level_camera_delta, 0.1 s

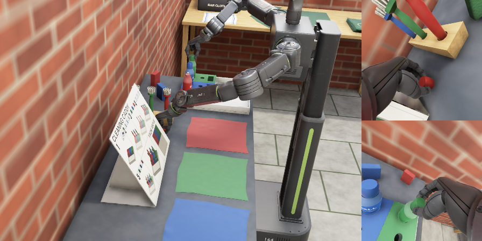R 96 826 2108, -7 99 -15, -92 -1 38, 20, tips 13 21 104, 19 52 105, 6 54 104, -9 36 47, -18 35 42. L -36 973 1590, -6 99 -13, 89 0 -46, 21, tips 13 -22 104, 20 -55 105, 5 -55 105, -8 -36 47, -18 -35 43. Base. Camera 996, 2 50 87, 100 -4 0

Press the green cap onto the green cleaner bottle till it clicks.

R500505501500500500485t503528489i498485494m499487494r500500500l500500500 L500500500500500500484t502478493i498512496m500509496r500500500l500500500 B500500500
